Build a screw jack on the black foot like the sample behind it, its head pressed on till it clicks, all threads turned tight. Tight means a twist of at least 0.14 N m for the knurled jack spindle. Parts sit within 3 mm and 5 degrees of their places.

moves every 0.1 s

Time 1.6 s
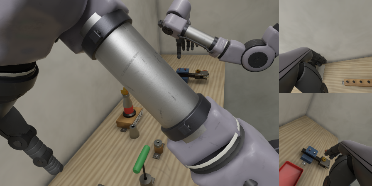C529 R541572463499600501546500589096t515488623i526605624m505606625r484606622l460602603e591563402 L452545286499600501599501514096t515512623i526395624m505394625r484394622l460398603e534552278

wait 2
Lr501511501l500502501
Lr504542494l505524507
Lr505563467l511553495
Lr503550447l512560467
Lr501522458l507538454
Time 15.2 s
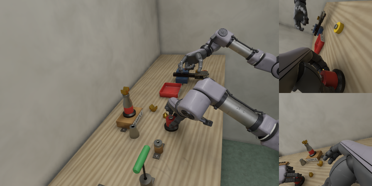C529 R549594458469547417406500535066t515507624i524587626m505587625r489540566l473538559e650597444 L517622400455586523475513404034t515479624i523430625m505428625r488458556l472461551e601606338

hold
Lt502477494i499512497m500512496r500499500l500499499
L500500500t501489498i500505499m500506498l500499500
L499493500t501500500i500499500m500501500r500501500l500501500
L497484499500499500500t500501500m500499500r500501500l500501501
L488477498499498500500i500499500
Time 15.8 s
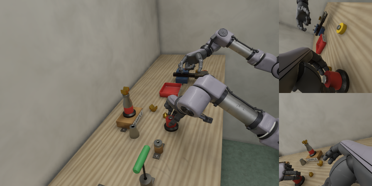C529 R549594458469547417406500535066t515507624i524587626m505587625r489540566l473538559e650597444 L516618400455587522476512404038t515480624i523427626m505427625r488458556l472461551e600605338

L478477496498496499500t499500500m500499500
L465482493497494499500t500502500i500499500m500498500r500500501
L456489491496493499500t500505500i501495500m500495500r500501505l500501503
L452492490495492498500t500507500i501492500m500492500r500502507l500501505
L451492490495491498500i501493500r500502506
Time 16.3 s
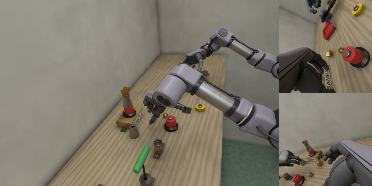C529 R549594458469547417406500535066t515507624i524587626m505587625r489540566l473538559e650597443 L495610396456589511488506401049t515486624i523421626m505421625r489460561l473462555e585592341

L454493492495491499500r500500505l500501504
L459494492496492499500l500501503
L470496494497495500500r500500502
L480497496498497500500r500500501
L491499498499498500500r500500501
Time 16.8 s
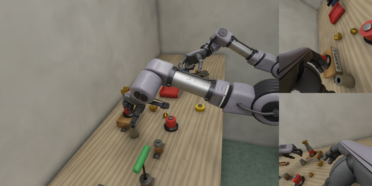C529 R549594458469547417406500535066t515507624i524587626m505587625r489540566l473538559e650597443 L478608393457590501498500400054t514488624i524419626m505419625r489460565l473463559e572571345

Ll500500501
L500501500
hold
hold
hold
hold
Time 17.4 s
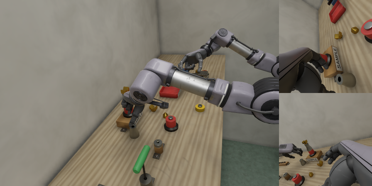C529 R549594458469547417406500535066t515507624i524587626m505587625r489540566l473538559e650597444 L478608393457590500499500400054t514488624i524419626m505419625r489460566l473463560e572570346

L501508501t501496500i500503500m500504500
L501515501t501495500i500505500m500505500
L502517501t500495500m500505500
L501515501t500496500i499505500m500505500
L500514501t500496500i499506500m500505500
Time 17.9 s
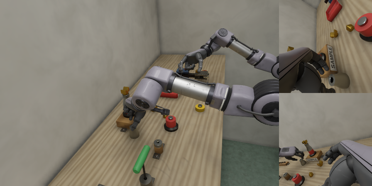C529 R549594458469547417406500535066t515507624i524587626m505587625r489540566l473538559e650597444 L478615394457590500499500400041t515482624i523425626m505425625r489460566l473463560e573572346

L500513500t500496500i499506500m500505500
L501512500t500496500i499506500m500505500
L501511500t500496500i499506500m500505500
L500507500t500496500i499506500m500505500
Lt500496500i499506500m500505500
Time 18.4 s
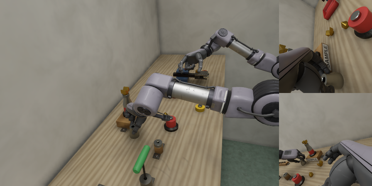C529 R549594458469547417406500535066t515507624i524587626m505587625r489540566l473538559e650597444 L478621394457590501499500400027t515476624i522434626m505433626r489460566l473463560e573572346

Lt500495500i500502500m500505500
Lt500495500m500506500
L500500500t500499499i500503499m500501499
Lt501490497i499509497m500505497r500500499l500499499
Lt501481495i499512497m500509496r500500497l500500497
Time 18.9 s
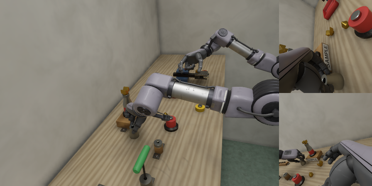C529 R549594458469547417406500535066t515507624i524587626m505587625r489540566l473538559e650597444 L478621394457590500499500400022t515474624i522437625m505436625r489460566l473463560e573572346

Lt502480495
Lt502480494i499510497r500500497l500500497
Li499511496m500509496r500500497
L500499500t502479494l500500498
L502492501m500510496r500500497l500500498
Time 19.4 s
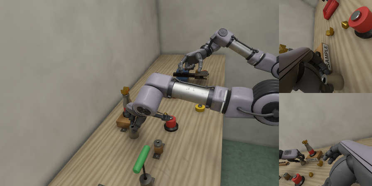C529 R549594458469547417406500535066t515507624i524587626m505587625r489540566l473538559e650597443 L478620393457590500499500400020t515473624i522438625m505437625r489460561l473462555e573572346

L506484502t502479493l500500498
L518479505500502500500t502477492i499512496m500511495r500499497l500499498
L532479507500505500500t503476492m500512495l500499498
L542480508500506500500t503474491i499514495m500513494r500499498l500499498
L546481509500506500500r500499498
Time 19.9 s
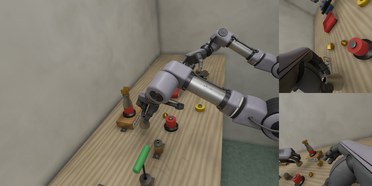C529 R549594458469547417406500535066t515507624i524587626m505587625r489540566l473538559e650597444 L494610396456590503493500400019t515472624i522438625m505437625r488458557l473461552e581585345

L547482510500506500500l500499499
L547482510500506499500r500499499
L543485510500506499500
L536490508500505499500
L523499505500503499500
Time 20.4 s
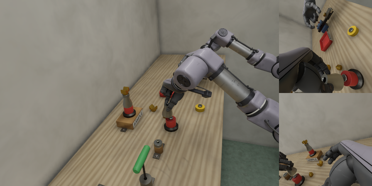C529 R549594458469547417406500535066t515507624i524587626m505587625r489540566l473538559e650597444 L516603400457590508483501401019t515472624i522438625m505437625r488457556l472461551e594597348

L510506502
L502505501499501500500
L500501501
hold
hold
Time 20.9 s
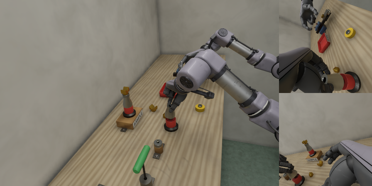C529 R549594458469547417406500535066t515507624i524587626m505587625r489540566l473538559e650597444 L518605400458590508482500402019t515472624i522438625m505437625r488457556l472461551e596598349

L499500500501500498500
L499501500501500496500
L499501500500500496500
L499501501500500497500
L499503501500500498500
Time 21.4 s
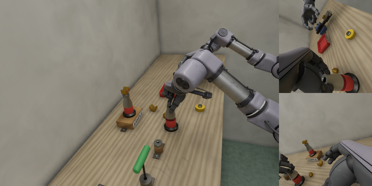C529 R549594458469547417406500535066t515507624i524587626m505587625r489540566l473538559e650597443 L517606401463592508482501402019t515472624i522438625m505437625r488457556l472461551e594597348

L499505500
L500506499500500499500
L500506500
L500504500
hold
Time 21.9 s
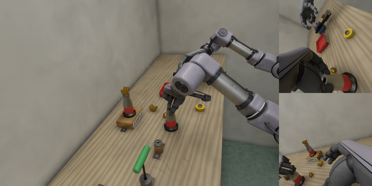C529 R549594458469547417406500535066t515507624i524587626m505587625r489540566l473538559e650597443 L517609401464593508482501402019t515472624i522438625m505437625r488457556l472461551e594597347

hold
hold
R495503492499499500500t500499500i500501500m500501500 Lt501487496i500507498m500507497
R488506481499498500500 L500500500t500499500i500500501m500501500
R480510469500497500500 L500492500t500501500i500499500m500499500
R475513461500496500500 L499483499501499500500
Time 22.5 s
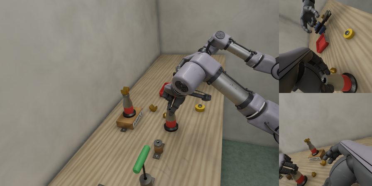C529 R544597450472547416405500532067t515506624i524588626m505588625r489540566l473538559e646596438 L518608401464593508482501402023t515475625i522437626m505436626r488457556l472461551e594597348

R472514457500496500500 L498476497501495500500i500499499m500499499
R470514456500495500500 L496476494501491498500t500501500i500499500m500498500
R471515455499495500500 L494484490503485496500t500504500i501493500m500495500r500501504l500501503
R471514456499496500500 L492494485503479495500t500507500i501490500m500492500r500503506l500501504
R473514457500496500500 L492503483503475494500t500509500i501489500m500490500r500503507l500501505
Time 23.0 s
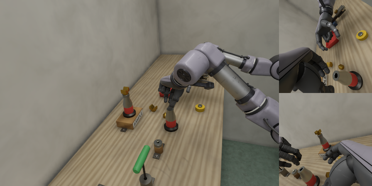C529 R528605427480545413403501523067t515506624i524588626m505588625r489540566l473538559e634588426 L515599396468595503505505400032t515478624i522431625m505431625r488459559l473461554e592596347

R475513461500496500500 L490506483504473494500t500510500i501489500m500489500r500501506l500501505
R480510470500497500500 L489507482505473494500t500509500i501491500m500490500
R487506480 L489507481504473494500t500505500r500499503
R494503491 L490507481504472494500i500497500l500500501
R498501498 L490507481504472494500r500500501l500500501
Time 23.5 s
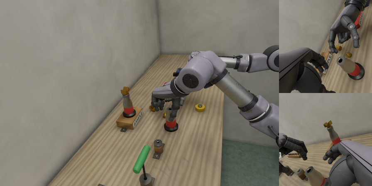C529 R518609413484545412402501518067t515506624i524588626m505588625r489540566l473538559e626577424 L509602386480598497554509416055t515489624i524418625m505418625r489460566l473462559e594599344

L490507481504473494500
R500500500 L489506481504473495500
L489507481503473494500
L490507482503473494500
L490506482504475495500
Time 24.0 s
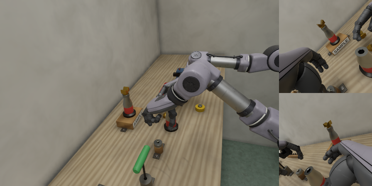C529 R518609413484545412402501519067t515506624i524588626m505588625r489540566l473538559e626577424 L504606376493600497589505455056t515489624i524418625m505418625r489460566l473462559e593599342

L491506483504477495500
L493505487502482496500
L496503493501488498500
L498501497501494499500
hold
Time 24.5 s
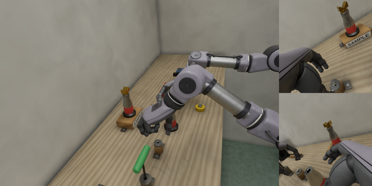C529 R518609413484545412402501519067t515506624i524588626m505588625r489540566l473538559e626577424 L500608370500600501598500482056t515489624i524418625m505418625r489460566l473462559e591598341

L500500499
hold
R500500499t500501500i500499500m500498500 L501502500t500498500i500502500m500502500
R499503495t500505500i500496500m500495500 L500507501t500495500i500505500m500505500
R498505490m500495500 L501513501t500495500
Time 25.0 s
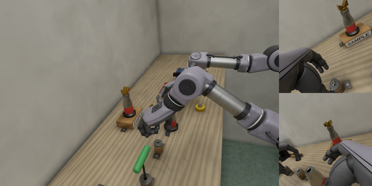C529 R518610411483545412402501519062t515508624i524586626m505585625r489540566l473538559e626577423 L500610370500600501598500482050t515486624i523421625m505421625r489460566l473462559e592599341

R498506486t500504500i500496500m500495500 L501516500t500495500i500505500m500505500
R498507485t500504500i500496500m500495500 L501516500t500496500i500505500m500505500
R498507487t500504500i500496500m500495500 L500514500t500496500i500505500m500505500
R498507487t500504500i500495500m500495500 L500514500t500496500i500505500m500505500
R498506487t500504500i500495500m500495500 L500513500t500496500i500505500m500505500
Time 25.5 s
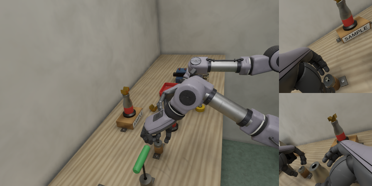C529 R517614404484545412402501519049t515514624i523579626m505577625r489540566l473538559e625576420 L501618370500600500598500482036t515480624i523429625m505428625r489460566l473462559e594601340

R499505488t500504500i500495500m500495500 L500511500t500496500i500505500m500505500
R499503494t500504500i499495500m500495500 L500506500t500496500i500505500m500505500
Rt500504500i499494500m500499500 Lt500495500i500505500m500505500
Rt500504500i499494500 Lt500495500i500505500m500505500
Rt500504500i499494500 Lt500495500i500499500m500499500
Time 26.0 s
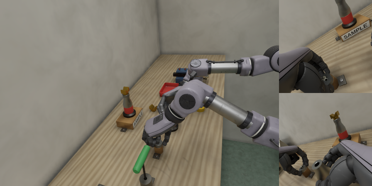C529 R516615402483545412402500519037t515520625i523571626m505574626r489540566l473538559e625575419 L501620370500600501598500482025t515474625i522434626m505434626r489460566l473462559e595602339

Rt500504500i499494500 Lt500495499i500503499m500503499
Rt500505500i500499500 Lt501483495i499509497m500509496r500500497l500500498
Rt500509498i500494498m500495498r500500499 Lt503473490i499516495m500515494
Rt501519495i499489497m500490497r500500497l500500498 Lt503471489i499516495m500516494r500500497l500500497
Rt502528491i499483495m500486495 L501498500t503471489i499517494m500517493r500500497
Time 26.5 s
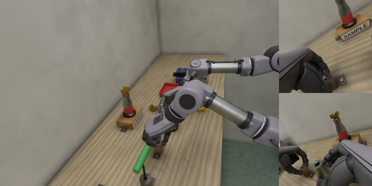C529 R516615402484545412402501519033t515523624i522569626m505573625r489540564l473538558e625576419 L501620370500600501598500482021t515471624i522435625m505434625r489460563l473462557e595602339

Rm500486496r500500497l500500497 L501490500l500500498
Rt503528491i499482495m500485496r500500497 L500480501t504472489r500500497l500500498
Rt503529491l500500498 L501470503500496500500r500500497l500500498
Rt503530490m500485495r500500497l500500498 L503467507500491500500
L507473514500484500500i499517495r500499497l500499498
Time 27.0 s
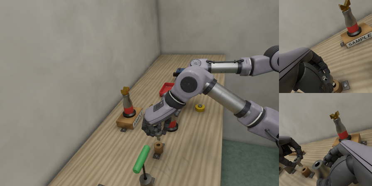C529 R516615402484545412402501519032t515523624i522568626m505572625r489540560l473538555e625575419 L502608372499600501600501492021t515471624i522435625m505435625r489460559l473462554e593598343

R501501500r500501497l500501498 L509482519500476500500
L510488523500472499500
Rr500501498l500501498 L511488523499471499500r500499499l500499498
L511488523499470500500
Rr500501498l500501498 L511489523500471500500
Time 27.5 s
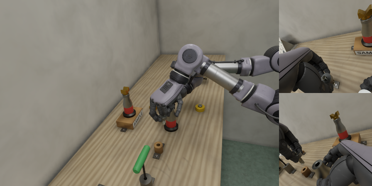C529 R516615402484545412402501519032t515524624i522568626m505572625r488541557l473539552e625576418 L508601384500600501590500544021t515472624i522436625m505435625r488458556l472461551e596589361

L510489522500472500500
L510488522500471500500
L511487523500471500500
L510488522500472500500
L509491521500474500500
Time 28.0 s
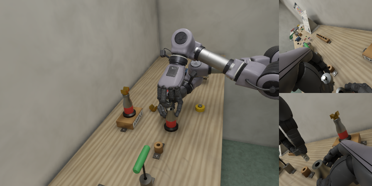C529 R516615402484545412402501519032t515524624i522568626m505572625r488542556l472540551e625576418 L513595395499600500559500581021t515472624i522436625m505435625r488458556l472461551e593572373

L508494518500477500500
L506501511500485500500
L503508504500493500500
L502508501
L501503501501500499500
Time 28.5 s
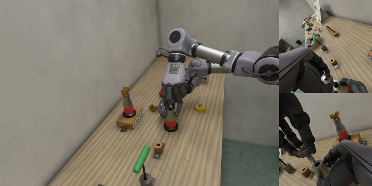C529 R516615402483545412402500519032t515524624i522568626m505572625r488542556l472540551e625576418 L516596400499600500538501593021t515472624i522436625m505435625r488458556l472461551e591562376

hold
hold
L499503500498500500500
L498506500497500500500
L499507500497500500500
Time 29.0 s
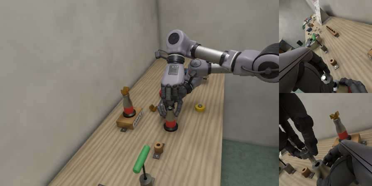C529 R516615402483545412402500519032t515524624i522569626m505572625r488542556l472540551e625576418 L515597400500600497538503592021t515472624i522436625m505435625r488458556l472461551e590560376

R501501500500499500500 L500508500
L501508501
L501510500
L502513499
L503515499t504470489i499515495m500514495r500499500l500499500
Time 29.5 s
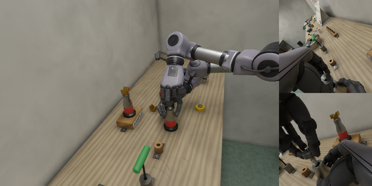C529 R516615402484545412402500518032t515524624i522568626m505572625r488542556l472540551e624574419 L515598401498600497538504592021t514473624i522437625m505437624r488458556l472461551e590559377

L503516499
R502501499
hold
hold
L504508498
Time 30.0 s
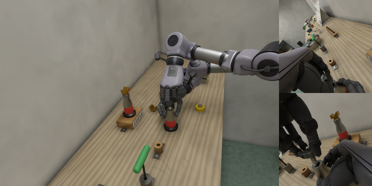C529 R516615402484545412402500518032t515524624i522568626m505572625r488542556l472540551e624575419 L514598401498600497538504592021t515473624i522437625m505437623r488457556l472460551e590558377

L505502498
L503496499
L502492500
L501492500
hold
